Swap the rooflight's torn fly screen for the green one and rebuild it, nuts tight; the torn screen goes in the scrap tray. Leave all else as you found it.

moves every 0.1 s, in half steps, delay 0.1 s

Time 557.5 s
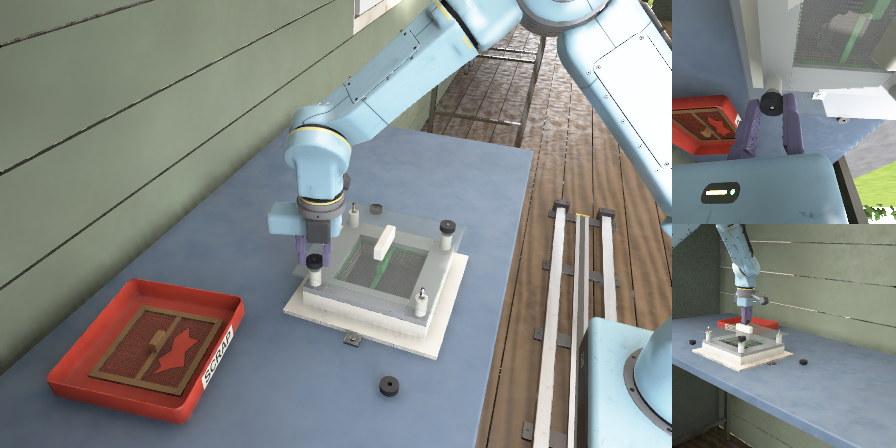C536 R494627396500600500598500481025e560528395

R492500491500612500500
R489500493500612500500
R487500494502614499500
R486500496501616497500
R486500499500618500500
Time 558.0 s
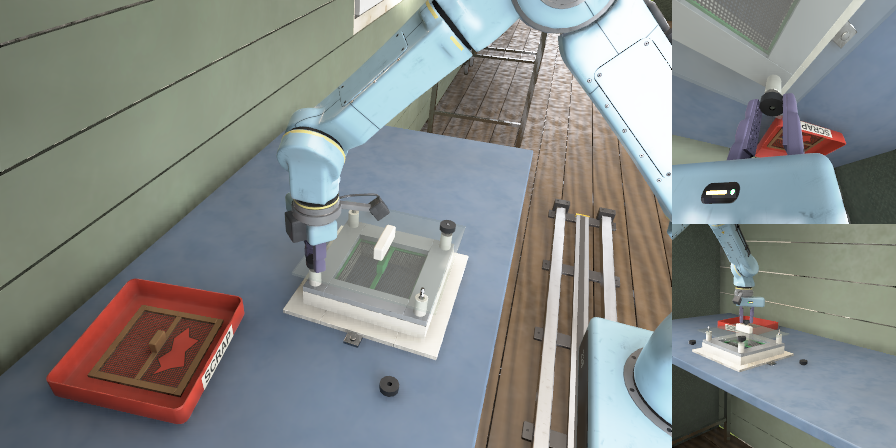C536 R492627394500600500532500405025e555525385

R485500502500618500500
R487500505500618500500
R488500507502618499500
R490500510501618497500
R493500511501618497500e481508474
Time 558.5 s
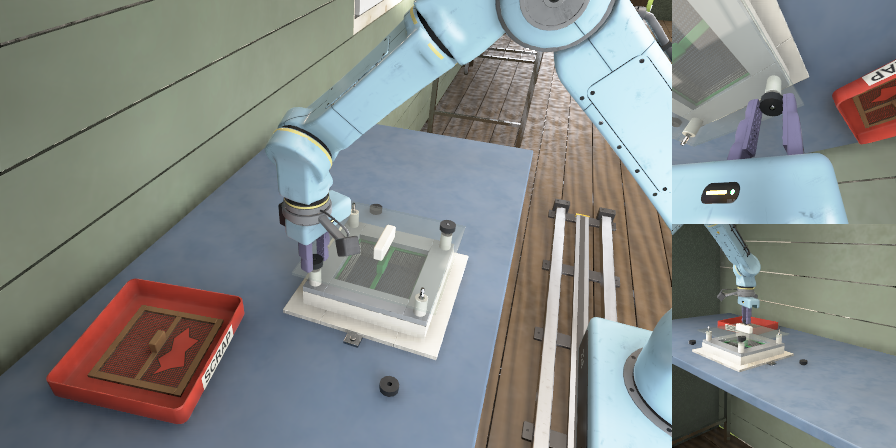C536 R489627395500600500429500429025e550526375

R496500514502618499500
R499500514502618499500
R501500513501618497500
R504500511501618497500
R506500510501618497500
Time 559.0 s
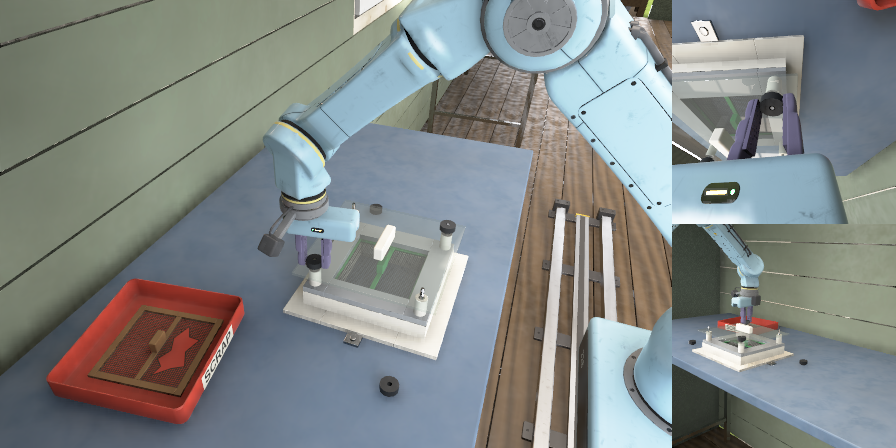C536 R488627398499600500405500532025e546527367

R509500508501618497500
R508500507499604498500
R509500504499584498500
R505500502500562500500
R504500500500544500500
